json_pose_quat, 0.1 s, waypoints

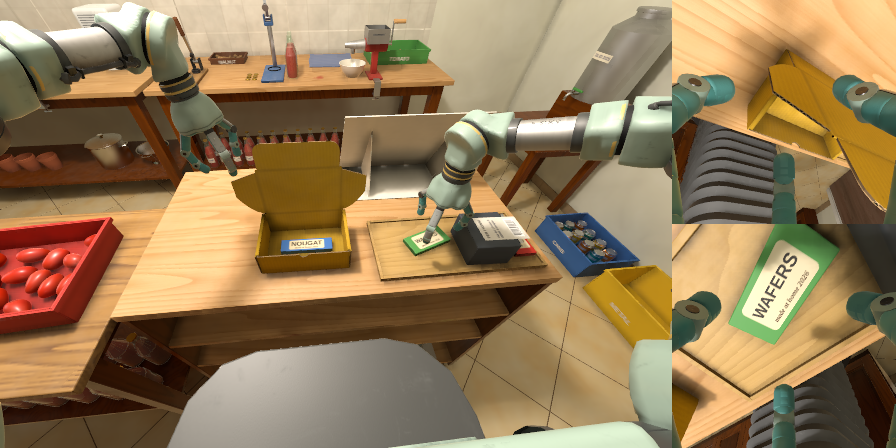R 514 -299 944, 0 0 -100, -94 -34 0, 94, tips 0 -55 147, 47 27 146, -47 27 147. L 626 200 1085, -1 -17 -98, 90 -44 7, 75, tips 0 45 146, 39 -23 146, -39 -23 146. Base. Camera 106 -8 1414, 68 -6 -73, -9 -100 0
{"right": {"position": [0.514, -0.299, 0.944], "rotation": [0.001, 0.818, -0.576, 0.000], "gripper": 0.094, "thumb": [0.000, -0.055, 0.147], "index": [0.047, 0.027, 0.146], "middle": [-0.047, 0.027, 0.147]}, "left": {"position": [0.626, 0.200, 1.085], "rotation": [0.073, 0.847, 0.525, -0.048], "gripper": 0.075, "thumb": [0.000, 0.045, 0.146], "index": [0.039, -0.023, 0.146], "middle": [-0.039, -0.023, 0.146]}, "base": [0.000, 0.000, 0.000]}

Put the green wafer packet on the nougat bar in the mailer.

{"right": {"position": [0.512, -0.296, 0.900], "rotation": [0.001, 0.819, -0.573, -0.003], "middle": [-0.047, 0.028, 0.146]}, "left": {"position": [0.626, 0.199, 1.085], "index": [0.040, -0.023, 0.146]}}
